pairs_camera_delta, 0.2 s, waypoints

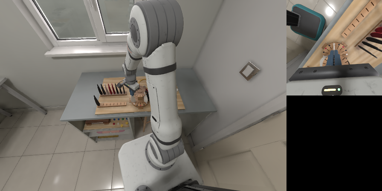R -83 -12 756, -2 64 77, -75 -52 41, 2. Base. Head -20 52. Camera 760, 0 -62 -78

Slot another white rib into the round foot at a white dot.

position x=+5 y=+1 z=+7 grip=-2
